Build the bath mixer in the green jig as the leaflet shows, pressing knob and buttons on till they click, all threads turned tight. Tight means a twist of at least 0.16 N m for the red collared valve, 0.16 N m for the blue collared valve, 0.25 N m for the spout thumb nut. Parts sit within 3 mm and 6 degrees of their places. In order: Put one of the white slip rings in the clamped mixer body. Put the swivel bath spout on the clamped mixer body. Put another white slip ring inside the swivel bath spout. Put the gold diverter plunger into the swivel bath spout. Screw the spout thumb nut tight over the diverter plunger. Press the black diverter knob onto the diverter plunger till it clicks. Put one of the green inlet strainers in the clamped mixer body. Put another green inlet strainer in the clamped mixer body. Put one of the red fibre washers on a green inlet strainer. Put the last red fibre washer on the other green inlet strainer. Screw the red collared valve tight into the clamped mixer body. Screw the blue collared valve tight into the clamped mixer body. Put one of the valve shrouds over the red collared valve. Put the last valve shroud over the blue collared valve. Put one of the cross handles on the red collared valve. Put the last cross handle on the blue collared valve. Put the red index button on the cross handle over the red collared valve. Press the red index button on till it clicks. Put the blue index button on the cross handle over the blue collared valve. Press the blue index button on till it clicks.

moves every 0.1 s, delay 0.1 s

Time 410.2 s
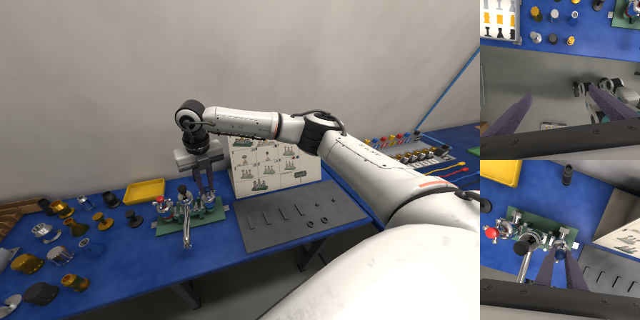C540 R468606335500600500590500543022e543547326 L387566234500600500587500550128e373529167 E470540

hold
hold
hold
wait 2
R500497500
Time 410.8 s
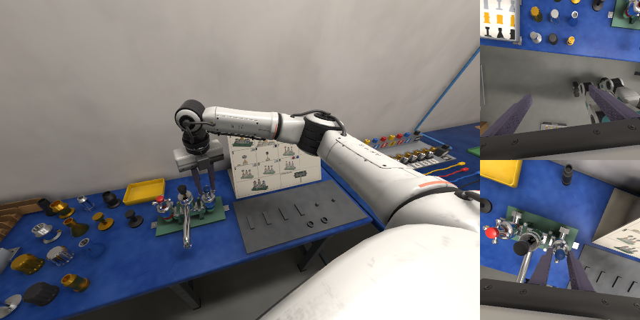C540 R468606335500600500590500543033e543547326 L387566234500600500587500550128e373529167 E470540

R500492500
R500489500
R500490500
R500493500
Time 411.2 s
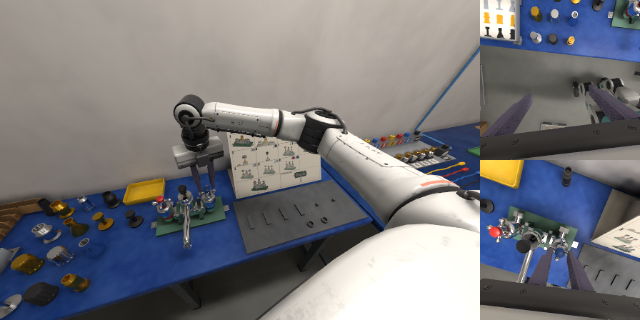C540 R468602335500600500590500543033e542545327 L387566234500600500587500550128e373529167 E470540

hold
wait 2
R500500500500501500467
hold
R500500500500500500500
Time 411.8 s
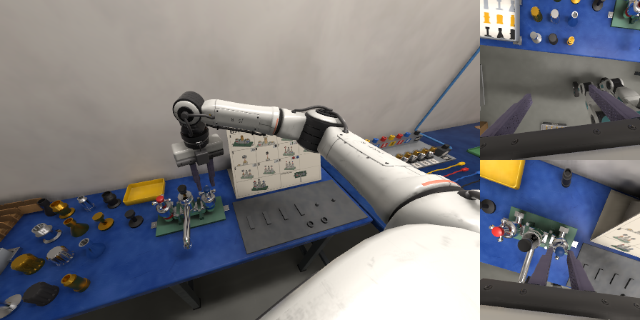C540 R468602335500600500591500542033e542544327 L387566234500600500587500550128e373529167 E470540

hold
hold
hold
R500502500
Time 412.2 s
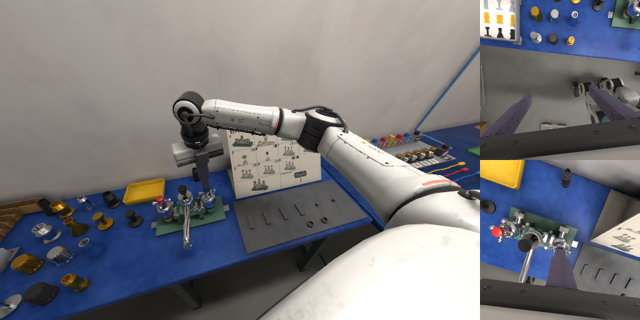C540 R468602335500600500590500543000e542544327 L387566234500600500587500550128e373529167 E470540

R500504500
R500506500
R500506500
R500507500
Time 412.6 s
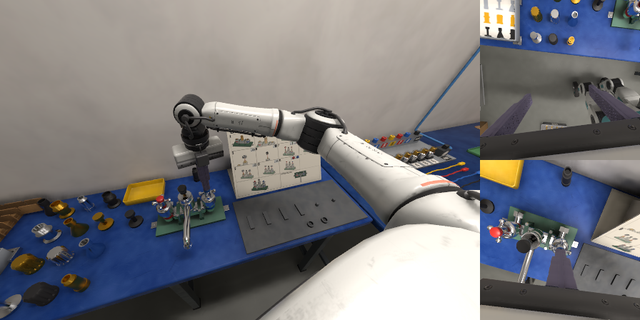C540 R468604335500600500590500543000e543546326 L387566234500600500587500550128e373529167 E470540

R500507500
R500509500
R500512500
R500514500
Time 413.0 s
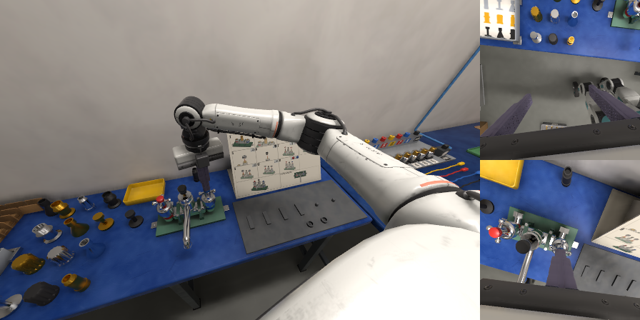C540 R468604335500600501591500543000e542546327 L387566234500600500587500550128e373529168 E470540

R500516500
R500517500
hold
R500514500
R500509500
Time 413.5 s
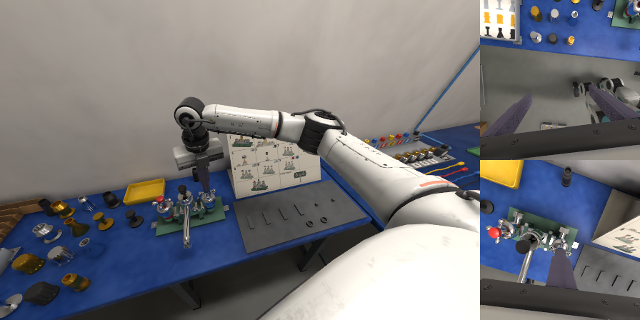C540 R468605335500600501591500543000e542546327 L387566234500600500587500550128e372529168 E470540

R500503500
R500496500
R500493500
R500493500
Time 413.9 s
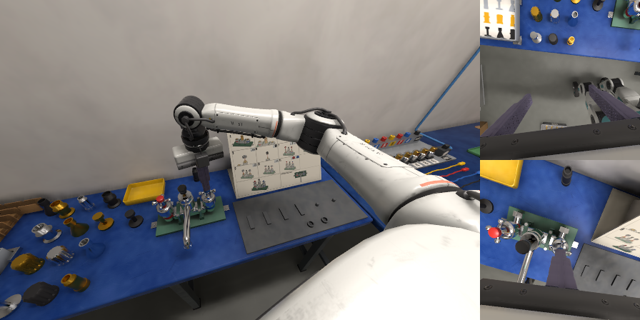C540 R468603335500600500590500543000e542545327 L387566234500600500587500550128e373529167 E470540

hold
hold
hold
R500491500500500500540
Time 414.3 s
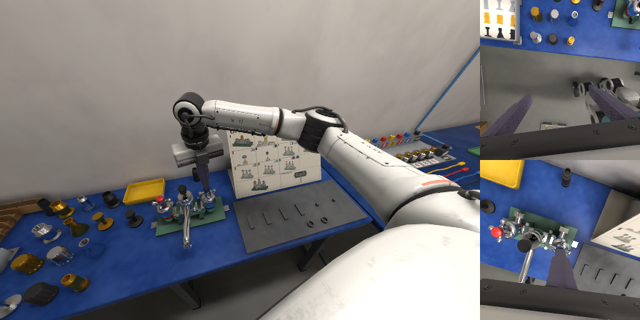C540 R468602335500600500590500543000e542545327 L387566234500600500587500550128e373529167 E470540

R500480500500500500540
R499470499500500500540
R497463498500502500540e495475501
R492459495500505500540e490466499
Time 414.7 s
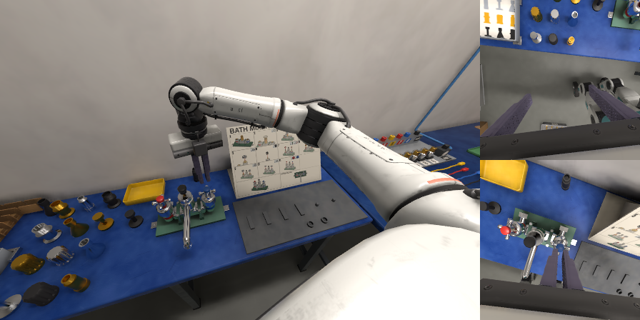C540 R468590334500600500591500541031e541537327 L387566234500600500587500550128e373529167 E470540

R486459491500507500528e485463496 Le500500500
R481466488500508500500e481466493
R478473487500508500500e479471491
R479479487500506500500e479478491
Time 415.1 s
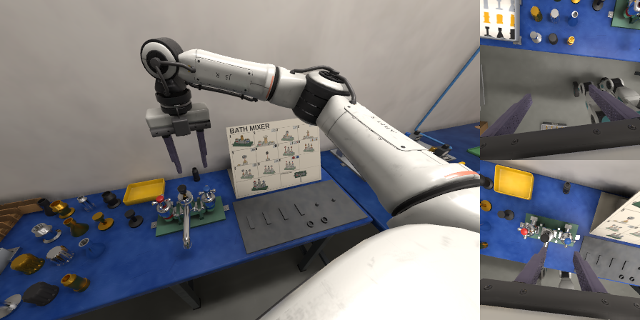C540 R460574330500600500595500531059e533522324 L387566234500600500587500550128e373529167 E470540

R482485488500504500500
R487490491500503500500
R491493494
R495497498
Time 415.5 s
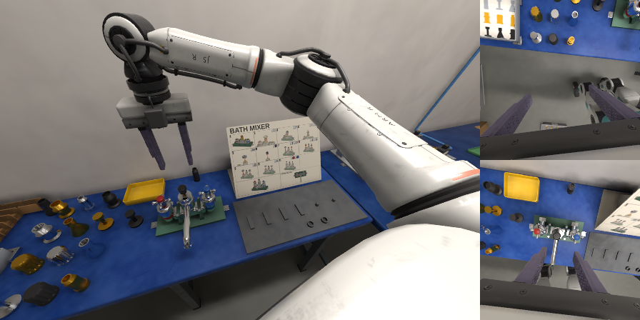C540 R454569326500600500597500526059e527518321 L388566234500600500587500550128e373529167 E470540

hold
R500500500
hold
hold
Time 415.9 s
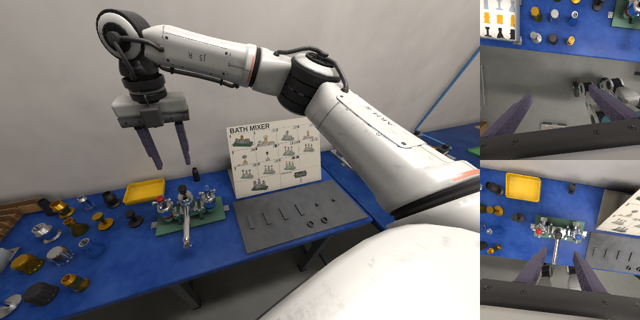C540 R453569325500600500596500526059e526518321 L388566234500600500587500550128e373529167 E470540

hold
hold
hold
hold
